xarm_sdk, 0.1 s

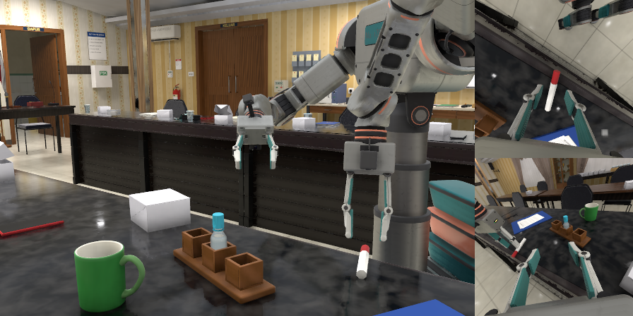R 499 174 171, 13 90 -41, 99 -14 0, 70. L 304 399 63, 7 16 -98, -91 41 0, 54. Camera 653 1243 374, -10 -98 -18, -99 10 -1
right.set_servo_cartesian([499.3, 173.8, 170.9, 179.6, -65.5, 82.5])
right.set_gripper_position(413)
left.set_servo_cartesian([304.1, 398.6, 63.3, 180.0, 10.1, -114.2])
left.set_gripper_position(317)

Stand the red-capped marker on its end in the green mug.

right.set_servo_cartesian([499.5, 173.7, 170.8, 179.8, -65.5, 82.3])
left.set_servo_cartesian([304.2, 399.5, 40.6, 180.0, 10.1, -114.2])
left.set_gripper_position(246)
